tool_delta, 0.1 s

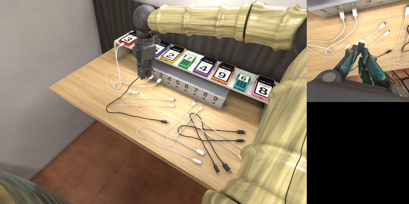R -12 472 611, 0 100 -1, 52 -1 -86, 15. Camera 1427, 4 73 68, 100 -6 0

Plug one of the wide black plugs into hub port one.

R496441512501500465485
